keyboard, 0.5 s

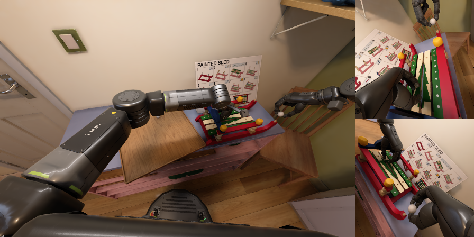R 499 429 379, -1 100 0, -60 0 80, 18, tips 15 30 124, 24 64 125, 7 62 125, -10 43 56, -22 42 51. L 236 483 396, 0 100 -1, -72 -1 -69, 16, tips 15 -31 125, 24 -62 126, 7 -62 125, -10 -40 66, -21 -39 60. Base. Head 3 49. Camera 580, 0 78 63, 100 1 0

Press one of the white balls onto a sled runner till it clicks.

R> d4 f23 s1 x15 L> f15
